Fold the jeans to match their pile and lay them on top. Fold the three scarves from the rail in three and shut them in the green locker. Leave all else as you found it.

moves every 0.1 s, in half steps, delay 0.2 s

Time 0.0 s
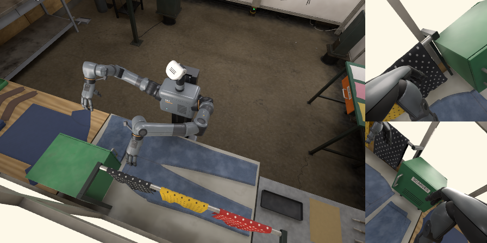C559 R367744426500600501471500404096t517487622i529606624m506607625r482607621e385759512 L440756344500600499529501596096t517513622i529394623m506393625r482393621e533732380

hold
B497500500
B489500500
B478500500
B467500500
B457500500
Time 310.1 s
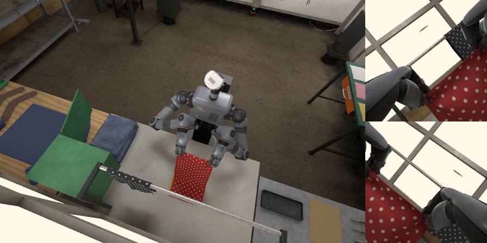C559 R509771352492584446488445417000t514544622i524550625m506553626r487548621e460809428 L556771338476584451537554575000t513459623i524451625m506450626r487452621e625819374

R499542497 L499542497e495536534
R498542493 L498542493e507534536
R496540488498500499500 L498540487499500502500e517528533
R494538481496500501500 L496538482497500503500
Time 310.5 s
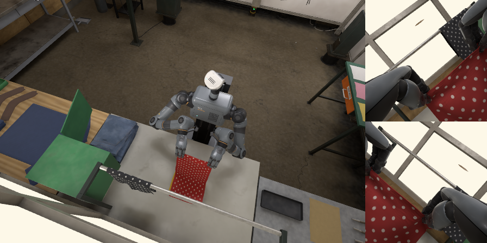C559 R509781352493586450487450414000t514544622i524550625m506553626r487548621e460813431 L556781338478586455538550578000t513459623i524450625m506450626r487452621e623827380

R494536475 L493534477
R490532472497502501500 L490532472497498501500
R490530467496500501500 L490532465496500501500
R489530463496500501500 L489530463495500503500
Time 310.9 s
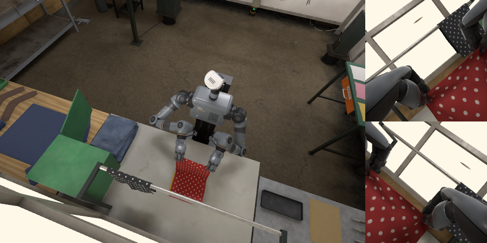C559 R508789348492585448488448416000t514544622i524550625m506553626r487548621e460817437 L554788334477585453537552577000t513459623i524450625m506450626r487452621e627832387

R486528460496500501500 L488528460
R485528455 L487528456497500501500
R486528453496500501500 L486528453497500501500
R487526451e501500496 L485526451497500503500
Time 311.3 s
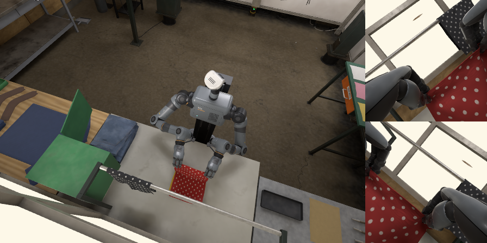C559 R506794340492584446488446417000t514544622i524550625m506553626r487548621e460819439 L552794326476584451537554576000t513459623i524450625m506450626r487452621e629834390

R487526451496500501500 L485526451495500503500
R485524451 L485524451
R485524451496500499500 L485524451497500503500
R485524451496500501500 L485526451497500503500
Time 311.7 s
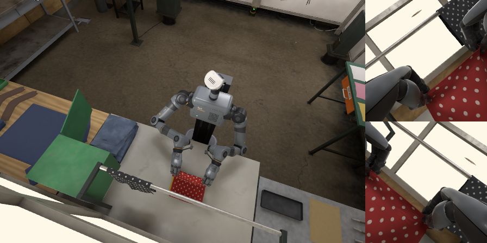C559 R503800329491582444488443418000t514544622i524550625m506553626r487548621e461820438 L549800315476582449536557574000t513459623i524451625m506450626r487452621e629834390

R485526451496500501500 L484528453497500501500
R487526451496500501500 L486526453495500503500
R487526456496500501500 L487526456
R488528458496500501500 L487528458497500501500e492494491
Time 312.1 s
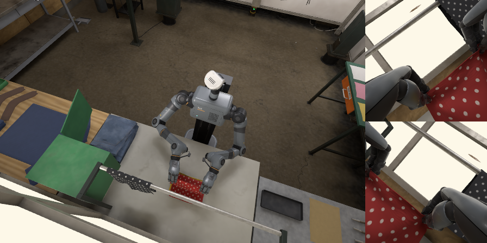C559 R499807317491581442488441420000t514544622i524550625m506553626r487548621e464820435 L545807303474581447535559573000t513459623i524451625m506450626r487452621e626834389

R490530461496500501500 L487528462497500501500e494496494
R488530465 L488528465495500503500e490500499
R491530470496500501500 L489530469e489502503
R492530474 L492532474497500503500e491504503
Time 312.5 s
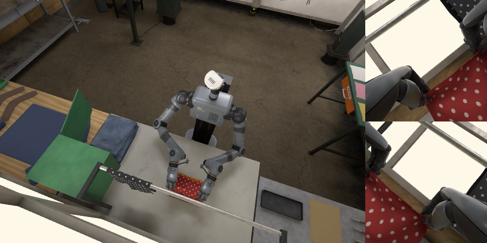C559 R496813307491579440489439422000t514544622i524550625m506553626r487548621e467821432 L542813293473579445535561571000t513459623i524451625m506450626r487452621e624833387

R492534479496500501500 L494534479495498503500
R495534484 L497536484
R497532491496500499500 L497532491497500501500
R499530496e507510504 L499528496
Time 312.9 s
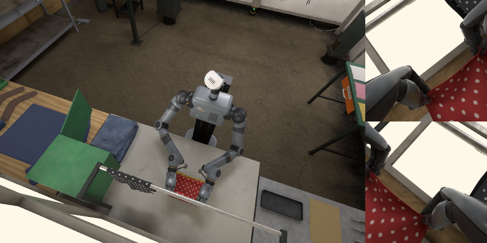C559 R494820302491577437489437423000t514544622i524550625m506553626r487548621e470823431 L540820288473577443534563570000t513459623i524451625m506450626r487452621e622834388

R498524499 L501524498
R500516500 L500518500
R500510500 L500510500
hold
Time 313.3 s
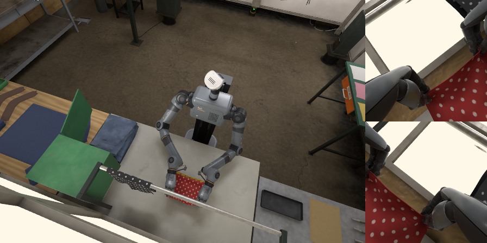C559 R494826300491577436489436424000t514544622i524550625m506553626r487548621e472825432 L540826286472577442533564569000t513459623i524451625m506450626r487452621e621836390

hold
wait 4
L502498501
hold
hold
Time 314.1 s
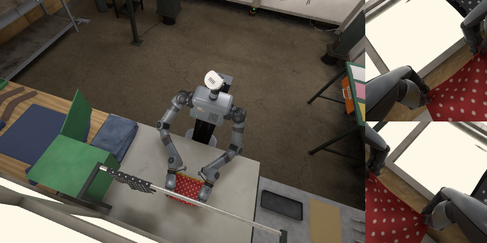C559 R494827300491577436489436424000t514544622i524550625m506553626r487548621e472826432 L540827286472577442533564569000t513459623i524451625m506450626r487452621e621836391

hold
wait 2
R501508504 L501508503
R501516509499502502500 L502518507
R504524514502502501500 L504526514
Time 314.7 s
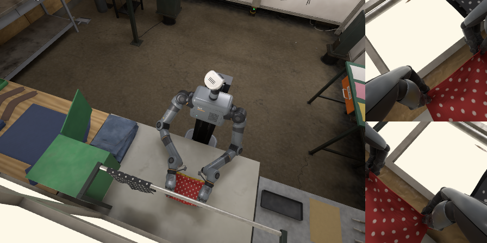C559 R494827300491577436489436424000t514544622i524550625m506553626r487548621e472826432 L540827286472577442533564569000t513459623i524451625m506450626r487452621e621836391

R506528521 L506530519502500501500
R508528528502500501500 L506528525503500499500
R509526530504500499500 L509526530503500497500
R510524533504500499500 L510524533503500499500
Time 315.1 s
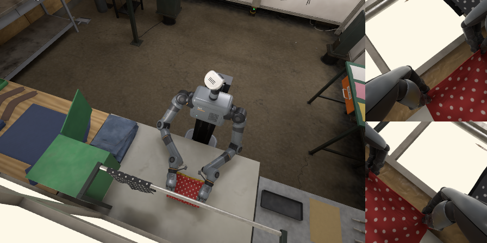C559 R495833304490577437488437424000t514544622i524550625m506553626r487548621e473828435 L541833290472577443533564570000t513459623i524451625m506450626r487452621e622838394

R512524535504500499500 L512524535504500499500
R512524535504500499500 L511522537505500497500
R510522535e493508527 L511522537
R510522535504500499500 L512524535503500499500
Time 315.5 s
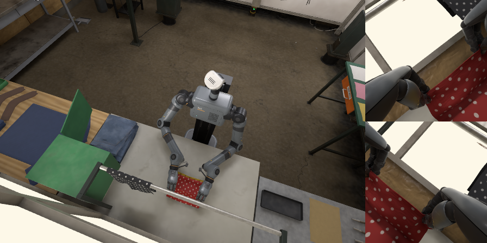C559 R497838312491579440488439422000t514544622i524550625m506553626r487548621e473832441 L543839297473579445534561571000t513459623i524451625m506450626r487452621e625841401

R510524535 L510524533504500499500
R510526533504500499500 L510524533505500497500
R511524531 L510526533e517504527
R509524530504500499500 L510524533503500499500
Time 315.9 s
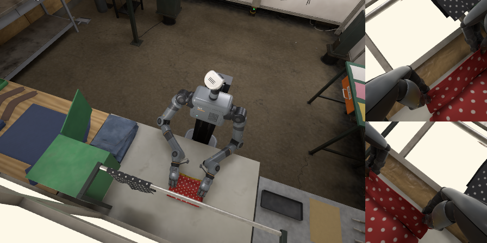C559 R499843319491581442488441420000t514544622i524550625m506553626r487548621e472834448 L545843304474580447535559572000t513459623i524451625m506450626r487452621e628844408

R510526533 L508524532504500499500
R510526533504500499500 L508524532504500499500
R508524532 L511526531
R508524532504500499500 L511526531503500499500
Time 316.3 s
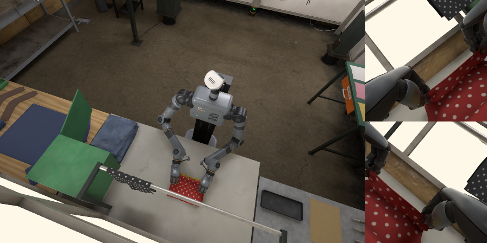C559 R501849326491582444488443419000t514544622i524550625m506553626r487548621e473836454 L548849311475582449536557574000t513459623i524451625m506450626r487452621e631845414

R511526531 L508524532505500497500
R508522526502502501500 L508522528
R507520523503502499500e499502516 L507518523503500499500
R506514519503500499500e496500513 L505514516
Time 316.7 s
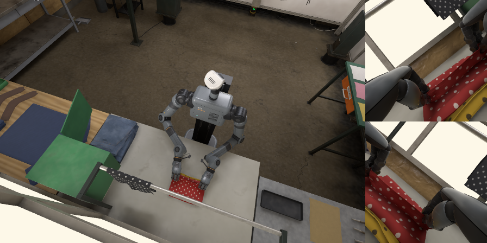C559 R504855334492584446488446417000t514544622i524550625m506553626r487548621e474838460 L550855319476584451537554576000t513459623i524451625m506450626r487452621e633846421

R504510512 L504510512
R501504504502500501500
hold
R500500500 L500500500
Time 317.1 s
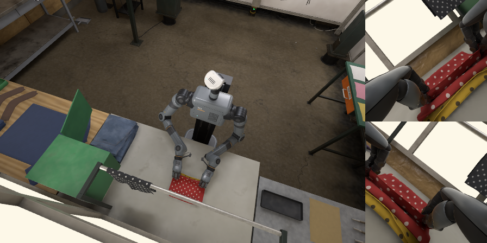C559 R505858337492585447487447416000t514544622i524550625m506553626r487548621e474839464 L551858323476584452537554576000t513459623i524451625m506450626r487452621e635846425

hold
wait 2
R500498500t508531482i498478489m500487492r500502500 L500498500t508465481i498521489m500511493r500498500
R500494500t505512493i500495497m500499496r499508500 L500496500t505484492i500505496m500499496r499492500
R500494500t503488501i501511500m500511498r498518500 L500494500t504508500i501487501m500490498r498479502
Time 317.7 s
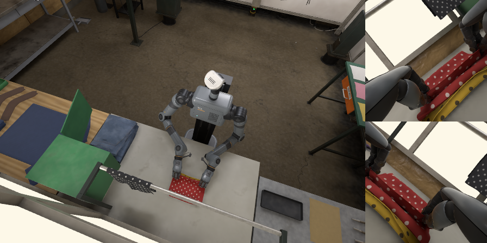C559 R505858337492585448487447416000t514544622i524550625m506553626r487548621e474839464 L551858323476584452537554576000t513459623i524450625m506450626r487452621e635846426

R500494500t502479502i502517501m500515499r498520500 L500494500t503518501i502482501m500482499r499484500
R499494502t503476502i502520500m500516499r499514500 L500494500t504521501i502479500m500484499r499491499
R499494502t501484501m500509500r499507500 L500494500t501515501i501488499m500488500r499494499
R500494500t501495500i501505499 L500494500t500505500i500496499m500496500
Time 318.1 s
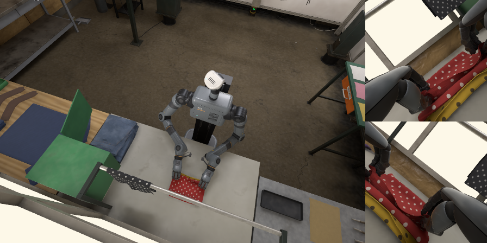C559 R505857337492585448487447416015t516532623i525562625m506564624r486566621e474839463 L551857323477584452537554576014t516468623i525437625m506437625r486435622e635846425

R500494500t500501500m500500501 L500494500
R500494500i500499500 L502494501t500499500r500498500
R501494504t500498500i500502500m500502500r500503500 L501494504t500501500i500498500m500498500r500497500
R504496518t500494500i500505500m500506500r499506500 L504496518t500505500i501494500m500494500r499493500
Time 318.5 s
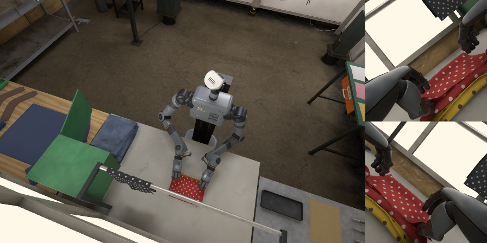C559 R505856337492585448487447416032t517522624i526571624m506570624r485570621e473838463 L551856323476584452537554576031t517477624i526430624m506430624r485431621e635846425

R510498535 L510496535
R515494549 L515494549e522496537
R517492552t500499500m500501500 L516492554t500502500e528492537
R512494533 L510494535e542484501
